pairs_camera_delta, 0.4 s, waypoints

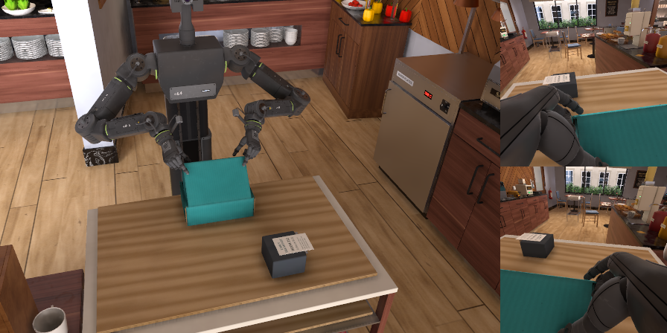R -224 -2 1576, 60 68 43, 4 51 -86, 48, tips 13 -2 105, 13 80 105, 5 37 62, -8 34 55, -18 33 50. L -39 -29 1615, -54 82 18, -44 -46 77, 48, tips 12 2 105, 13 -81 105, 6 -36 62, -8 -33 55, -18 -33 50. Base. Camera 1073, 2 -83 -56

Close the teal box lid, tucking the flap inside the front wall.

R: position x=+1 y=+1 z=+1 rotation rx=+0.2 ry=-0.1 rz=+0.0 grip=-4 thumb thumb_x=+0 thumb_y=+2 thumb_z=+0 index index_x=-1 index_y=-3 index_z=+1 middle middle_x=+0 middle_y=-1 middle_z=+0 ring ring_x=+0 ring_y=+0 ring_z=-1 little little_x=+0 little_y=+0 little_z=+0 | L: position x=-4 y=+6 z=+2 rotation rx=-0.2 ry=+0.1 rz=+0.0 grip=-1 thumb thumb_x=+0 thumb_y=-1 thumb_z=+0 index index_x=+0 index_y=+0 index_z=+0 middle middle_x=-1 middle_y=+0 middle_z=+1 ring ring_x=+0 ring_y=+0 ring_z=-1 little little_x=+0 little_y=+0 little_z=+0 | base forward=+0 left=+0 turn_left=+0.0
